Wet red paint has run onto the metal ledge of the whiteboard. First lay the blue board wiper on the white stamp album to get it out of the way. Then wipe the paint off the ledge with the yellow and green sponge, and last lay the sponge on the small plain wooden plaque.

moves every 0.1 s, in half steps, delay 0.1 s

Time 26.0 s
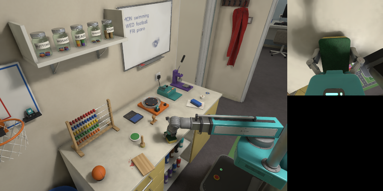C533 R536735470490594533595500531070e566690452

hold
R500506500498502500468
hold
R500506500500500500500
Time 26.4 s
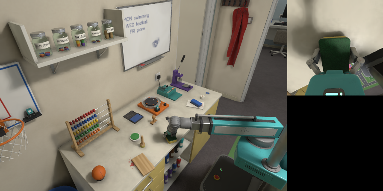C533 R536735470490594532595500531069e565690452

hold
hold
hold
hold
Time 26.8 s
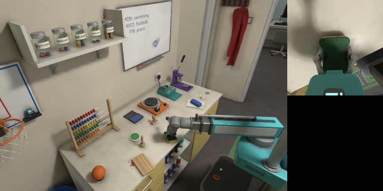C533 R536735470490594532595500531048e565690452

hold
hold
hold
R500506500500500500495
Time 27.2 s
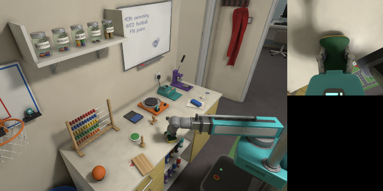C533 R536735470490594532595500531041e566690452

R500502500
R498496502
R498490502e498482502
R500482502e500476502
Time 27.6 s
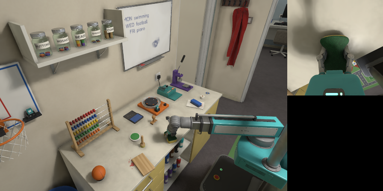C533 R536734470490594532595500531039e566689452

R500474500e500468500
R500466500500500500496e500462500
R500460500500500500509e500458498
R500456500e502456498
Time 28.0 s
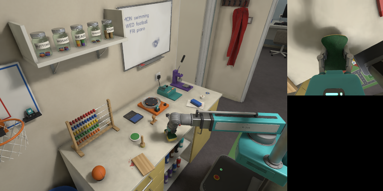C533 R536726470490594532595500531037e565682452

R500450500e502456496
R500450500e502456496
R500450500e502456498
R500450500e502456498
